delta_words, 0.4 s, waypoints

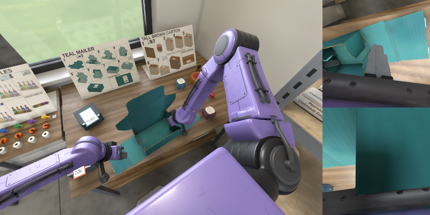R 49 721 429, -31 85 42, -80 0 -60, 6. L -169 638 190, 34 92 20, -94 34 4, 0. Base. Head -32 54. Camera 743, 0 81 58, 100 0 0

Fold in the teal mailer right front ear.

R right 2 down 7 near 2 tipnear 1 tipright 1 close 6 L left 93 down 4 near 41 tipnear 7 ccw 32 tipright 12
